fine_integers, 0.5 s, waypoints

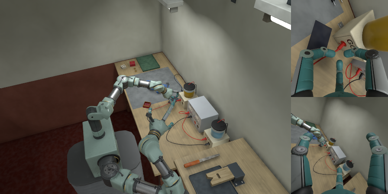R 394 -86 485, 61 79 -7, 79 -61 -1, 142, tips 0 -82 147, 71 41 147, -71 41 147. L 667 406 76, 64 -2 -77, 77 -2 64, 24, tips 0 20 133, 18 -10 132, -17 -10 133. Base. Camera 144 -797 1285, 16 73 -67, 96 -28 -8
39422,-8591,48470,-17451,-8459,-16155,14210,0,-8182,14668,7069,4080,14674,-7069,4080,14674,66658,40610,7608,18368,17906,6500,2429,0,2034,13251,1759,-992,13237,-1732,-978,13289,0,0,0

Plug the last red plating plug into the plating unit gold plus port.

39465,-8586,48458,-17454,-8450,-16154,14210,0,-8180,14669,7068,4079,14675,-7068,4079,14675,59877,40526,17350,18381,17909,6484,2411,0,2022,13294,1817,-1054,13263,-1768,-1005,13260,-5,-2,2
